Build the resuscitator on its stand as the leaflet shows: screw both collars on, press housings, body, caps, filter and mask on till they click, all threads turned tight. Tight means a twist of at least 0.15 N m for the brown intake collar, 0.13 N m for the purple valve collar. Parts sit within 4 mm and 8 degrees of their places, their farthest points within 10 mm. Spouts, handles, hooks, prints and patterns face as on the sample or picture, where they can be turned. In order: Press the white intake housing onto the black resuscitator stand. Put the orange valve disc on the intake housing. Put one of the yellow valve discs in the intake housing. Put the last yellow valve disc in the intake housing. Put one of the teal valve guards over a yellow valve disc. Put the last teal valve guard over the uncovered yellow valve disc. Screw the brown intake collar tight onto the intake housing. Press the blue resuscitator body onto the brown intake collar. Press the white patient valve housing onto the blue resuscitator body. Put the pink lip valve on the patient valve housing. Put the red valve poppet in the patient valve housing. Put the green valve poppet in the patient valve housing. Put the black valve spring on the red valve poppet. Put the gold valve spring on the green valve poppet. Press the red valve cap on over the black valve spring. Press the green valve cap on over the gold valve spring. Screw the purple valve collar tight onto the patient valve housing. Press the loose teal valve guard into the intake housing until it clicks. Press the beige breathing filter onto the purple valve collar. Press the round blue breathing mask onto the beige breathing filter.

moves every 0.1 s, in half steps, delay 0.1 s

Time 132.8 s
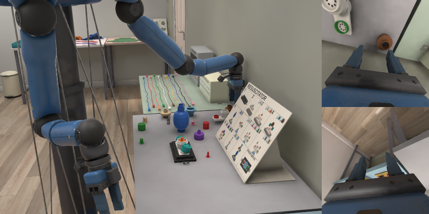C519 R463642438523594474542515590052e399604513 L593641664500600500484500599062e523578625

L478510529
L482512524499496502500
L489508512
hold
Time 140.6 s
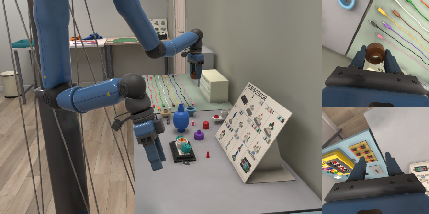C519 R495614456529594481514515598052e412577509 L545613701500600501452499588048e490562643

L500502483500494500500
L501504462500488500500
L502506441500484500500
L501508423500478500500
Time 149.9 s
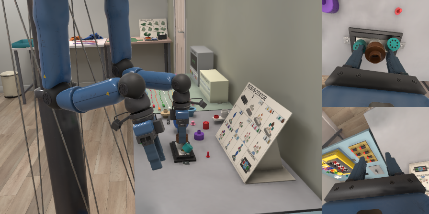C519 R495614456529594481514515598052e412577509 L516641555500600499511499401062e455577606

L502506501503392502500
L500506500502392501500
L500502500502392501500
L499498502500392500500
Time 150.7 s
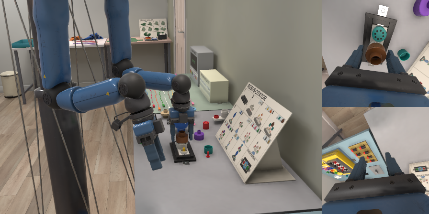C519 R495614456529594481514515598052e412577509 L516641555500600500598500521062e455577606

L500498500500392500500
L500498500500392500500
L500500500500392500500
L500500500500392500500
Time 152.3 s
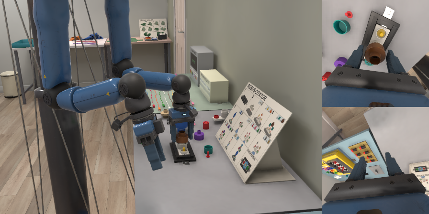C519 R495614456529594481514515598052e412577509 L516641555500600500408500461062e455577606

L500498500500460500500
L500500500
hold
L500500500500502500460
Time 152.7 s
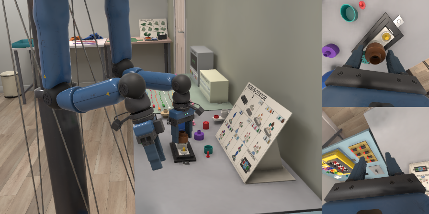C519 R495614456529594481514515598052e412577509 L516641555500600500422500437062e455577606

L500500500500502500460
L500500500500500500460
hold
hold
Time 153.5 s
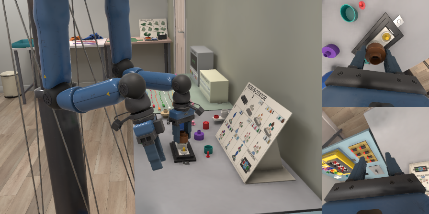C519 R495614456529594481514515598052e412577509 L517641555500600500422500438048e455577606

L500500500500570500500
L500500500500598500500
L500500500500606500500
L500500500500608500500
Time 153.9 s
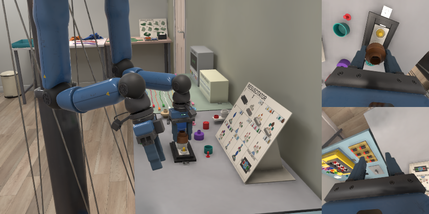C519 R495614456529594481514515598052e412577509 L517642555500600500401500488048e455577606

L499500502500608500500
L500500500500608500500
L500500500500608500500
L500500500500608500500
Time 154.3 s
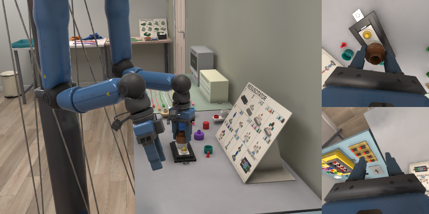C519 R495614456529594481514515598052e412577509 L517642555500600500425500566048e455577606

L500500500500608500500
L500500500500608500500
L500500500500608500500
L500500500500608500500
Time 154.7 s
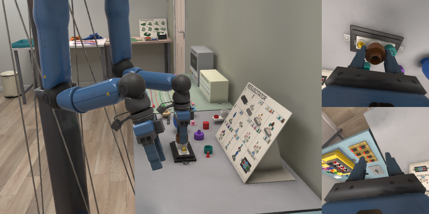C519 R495614456529594481514515598052e412577509 L517642555500600500497500600048e455577606

L500500500500608500500
L500500500500608500500
L500500500500608500500
L500500500500608500500
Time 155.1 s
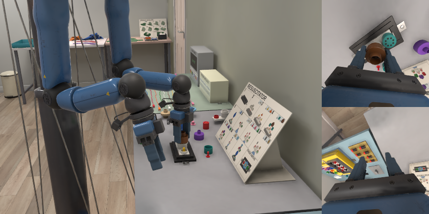C519 R495614456529594481514515598052e412577509 L517642555500600500572500569048e455577606

L498500499500608500500
L498500499500608500500
L498500499500608500500
L498500499500608500500
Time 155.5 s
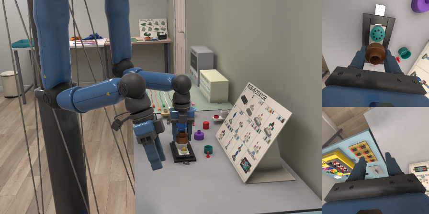C519 R495614456529594481514515598052e412577509 L517642555500600500600500494048e455577606

L498500499500610500500
L498500499500608500500
L500500500500608500500
L498500499500608500500
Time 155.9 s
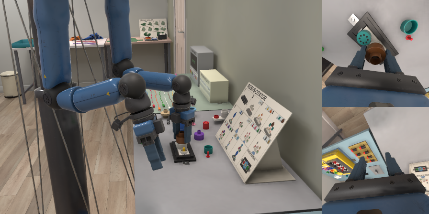C519 R495614456529594481514515598052e412577509 L517642555500600500562500422048e455577606

L498500499500608500500
L498500499500608500500
L497500501500608500500
L499500502500584500500
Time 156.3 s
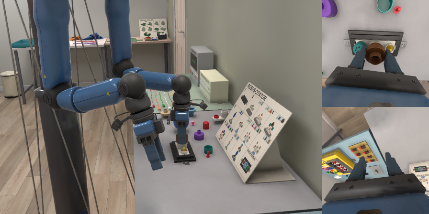C519 R495614456529594481514515598052e412577509 L517642555500600500484500401048e455577606

L499500502500540500500
hold
hold
L498500499500500500513
hold
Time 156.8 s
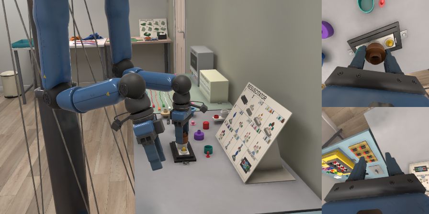C519 R495614456529594481514515598052e412577509 L517642555500600500457500410048e455577606

hold
hold
L500500500
hold
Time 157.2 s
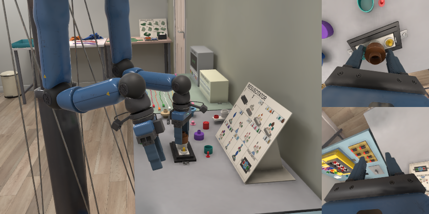C519 R495614456529594481514515598052e412577509 L516642555500600500457500410061e455577606

L502500501500492500500
L500500500500454500500
L500498500500412500500
L500498500500396500500
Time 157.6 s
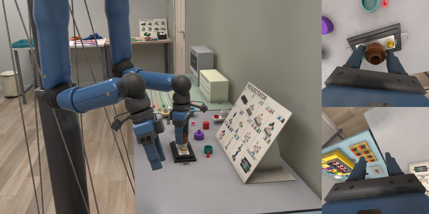C519 R495614456529594481514515598052e412577509 L516642555500600500472500404061e455577606

L500500500500392500500
L500500500500392500500
L500500500500392500500
L500500500500392500500
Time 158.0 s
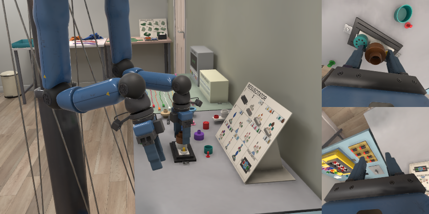C519 R495614456529594481514515598052e412577509 L516642555500600500551500414061e455577606

L500500500500392500500
L500498500500392500500
L499498502500392500500
L499500502500392500500
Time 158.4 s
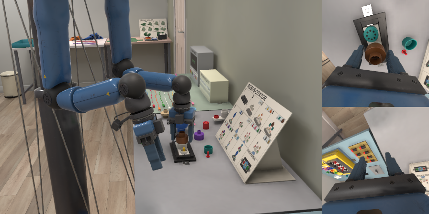C519 R495614456529594481514515598052e412577509 L517642555500600500598500479061e455577606

L500500500500392500500
L500500500500392500500
L498500499500392500500
L498498499500392500500
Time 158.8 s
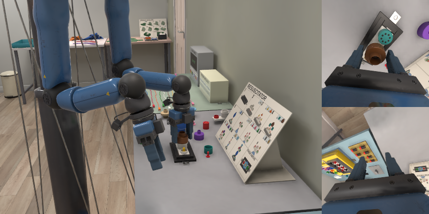C519 R495614456529594481514515598052e412577509 L516642555500600500581500558061e455577606

L500498500500392500500
L500500500500392500500
L500500500500392500500
L500500500500392500500
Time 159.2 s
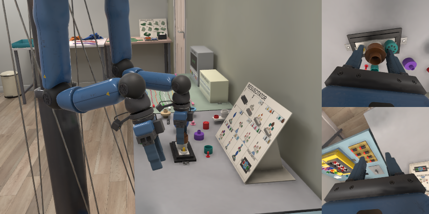C519 R495614456529594481514515598052e412577509 L516642555500600500511500599061e455577606

L500500500498392499500
L500498500498392499500
L500498500500392500500
L500500500500392500500
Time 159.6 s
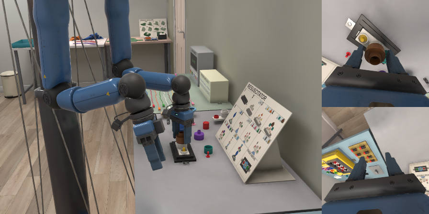C519 R495614456529594481514515598052e412577509 L516642555501600500434501575061e455577606

L500500500500392500500
L500500500500392500500
L500500500500392500500
L500500500500392500500
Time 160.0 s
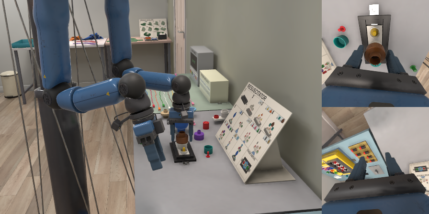C519 R495614456529594481514515598052e412577509 L516642555500600500400500502061e455577606

L500498500500400500500
L500498500500438500500
hold
L499500502500498500500
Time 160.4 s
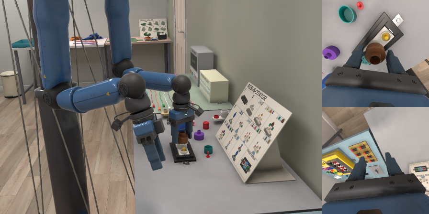C519 R495614456529594481514515598052e412577509 L516642555500600500421500439061e455577606

L499500502500500500460
L500500500500500500460
L500500500500500500460
hold
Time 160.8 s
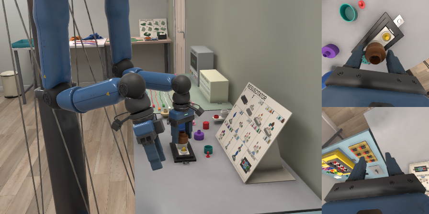C519 R495614456529594481514515598052e412577509 L516642555500600500422500438061e455577606

L500500500500500500460
L500500500500500500490
L500500500500508500490
L500500500500546500490
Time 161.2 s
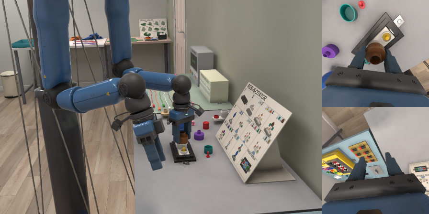C519 R495614456529594481514515598052e412577509 L516642555500600500422500438049e455577606

L500500500500586500500
L500500500500604500500
L500500500500608500500
L500502500500608500500
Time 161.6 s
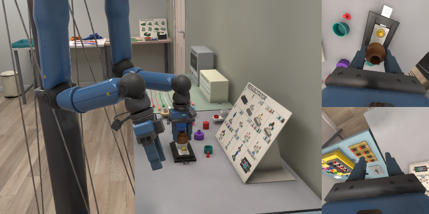C519 R495614456529594481514515598052e412577509 L517642555500600500401500488049e455577606

L498502499500608500500
L498502499500610500500
L498502499499608502500
L498502499500608500500
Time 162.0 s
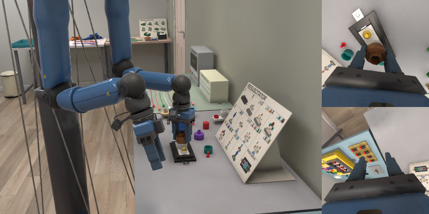C519 R495614456529594481514515598052e412577509 L517642555500600500424500566049e455577606

L498502499500608500500
L498502499499608502500
L497502501500608500500
L497502501500608500500
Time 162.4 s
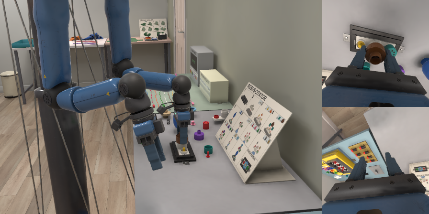C519 R495614456529594481514515598052e412577509 L517642555500600500497500600049e455577606

L497502501499608502500
L497502501500608500500
L497502501500610500500
L497500501500610500500
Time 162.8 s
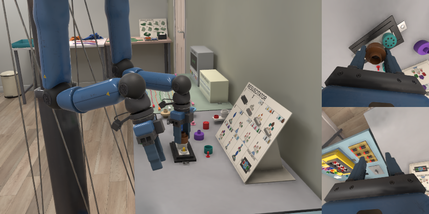C519 R495614456529594481514515598052e412577509 L517642555500600500572500570049e455577606

L499500502500608500500
L499502502502608501500
L499502502500608500500
L499502502500608500500
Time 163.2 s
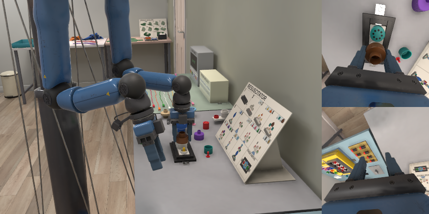C519 R495614456529594481514515598052e412577509 L517642555500600500600500493049e455577606

L499500502500608500500
L499500502500608500500
L499500502500608500500
L500500500500608500500
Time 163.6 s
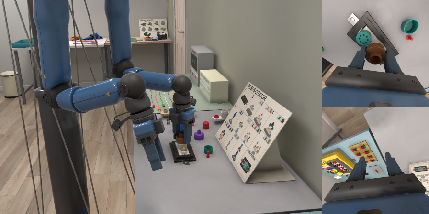C519 R495614456529594481514515598052e412577509 L516642555500600500562500422049e455577606

L500500500500608500500
L500500500500612500500
L500500500500608500500
L499500502500570500500
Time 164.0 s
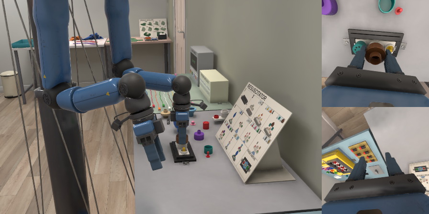C519 R495614456529594481514515598052e412577509 L517642555500600500488500401050e455577606

L499500502500528500490
L499500502500510500490
L499500502500506500490
hold
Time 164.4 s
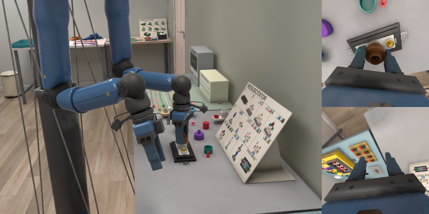C519 R495614456529594481514515598052e412577509 L517642555500600500460500408048e455577606

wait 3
L499500502500506500510
L499500502500506500507
hold
hold
L500500500
hold
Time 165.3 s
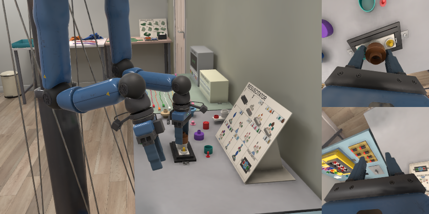C519 R495614456529594481514515598052e412577509 L516643555500600500459500409055e455577606

L501490498
L498472499
L498460499
L500454500
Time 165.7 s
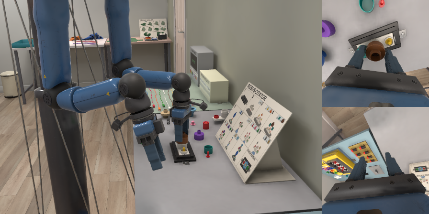C519 R495614456529594481514515598052e412577509 L516638555500600500458500409055e455577606

L502462501502476501500
L500482500502432501500
L500496500500402500500
L500498500500394500500
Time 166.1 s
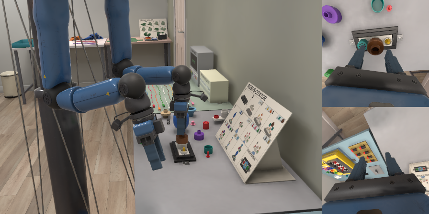C519 R495614456529594481514515598052e412577509 L516632555500600500491500400055e455577606

L500498500500394500500
L500498500500394500500
L500498500500392500500
L500498500500392500500
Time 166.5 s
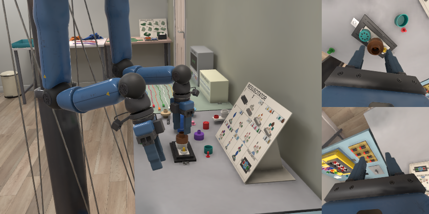C519 R495614456529594481514515598052e412577509 L517632555500600500567500425055e455577606

L500498500500394500500
L500498500500394500500
L498498499500392500500
L497498501500392500500
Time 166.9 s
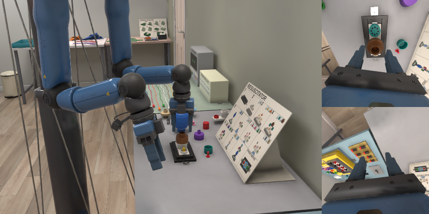C519 R495614456529594481514515598052e412577509 L517631555500600500600500499055e455577606

L499498502500394500500
L500498500500394500500
L500498500499392502500
L500498500499392502500
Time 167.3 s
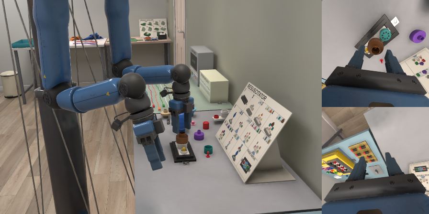C519 R495614456529594481514515598052e412577509 L516631555500600500569500572055e455577606

L500498500500392500500
L500498500500394500500
L500498500500394500500
L500498500500392500500
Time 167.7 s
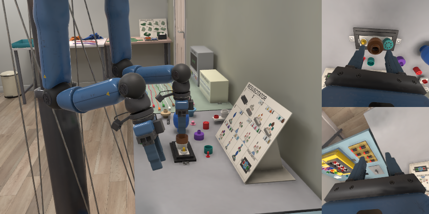C519 R495614456529594481514515598052e412577509 L516631555500600500494500600055e455577606

L500496500500392500500
L500496500500394500500
L506496499501416498500
L514492500507458497500
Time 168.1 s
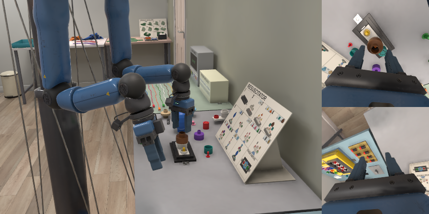C519 R495614456529594481514515598052e412577509 L517630555500600500424500565055e455577606

L526492501512484496500
L537498499518490495500
L546504497523490491492
L552506499527488489500
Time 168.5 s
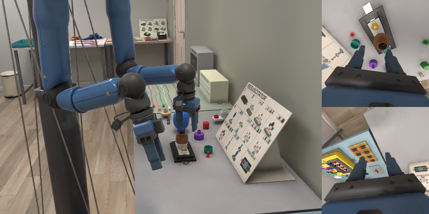C519 R495614456529594481514515598052e412577509 L523629555503599511415497552055e460577602

L552512499528486487500
L548522496529486486500
L542532495527486485500
L538538494526488484500
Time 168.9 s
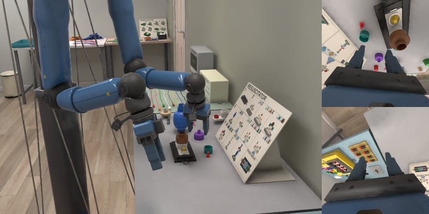C519 R495614456529594481514515598052e412577509 L534634554510594534409495542055e470575592

L533536494525488485500
L529528496522490486500
L521524497515492488500
L514522497510494492500
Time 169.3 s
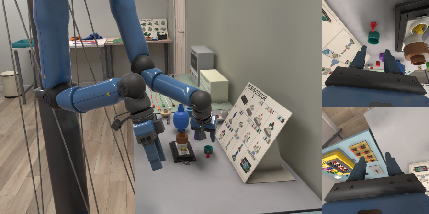C519 R495614456529594481514515598052e412577509 L541641553517584551406499533047e479570581

L508514498506496494500
hold
hold
L499500502
